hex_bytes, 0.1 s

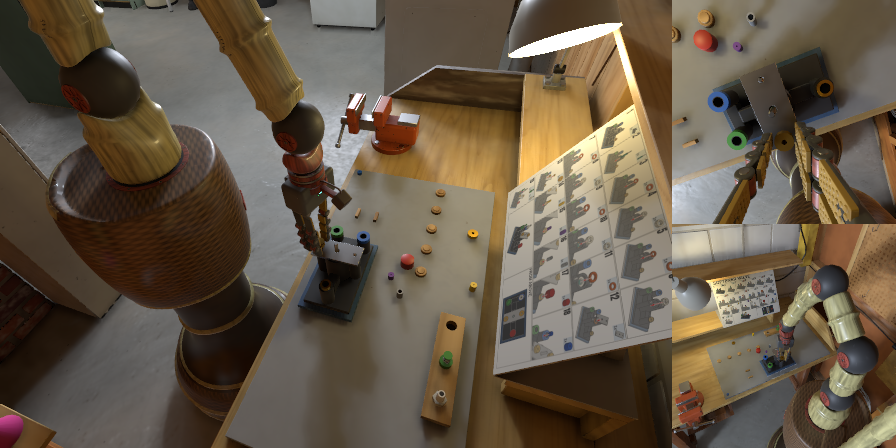R -86 601 500, 0 100 1, -62 0 -79, 29. Base. Camera 1522, -6 74 67, 100 8 0

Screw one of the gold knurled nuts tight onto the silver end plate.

8008008007FB7FD952E6A800800800
